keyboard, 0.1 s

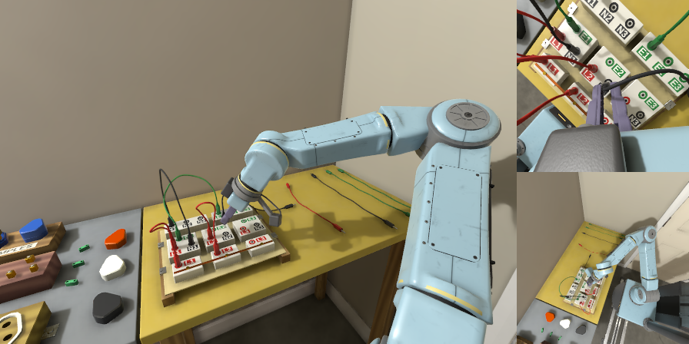R -89 327 471, -55 83 11, 20 0 98, 10. Camera 426, -2 41 91, 100 4 0

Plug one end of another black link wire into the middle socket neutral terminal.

> x10
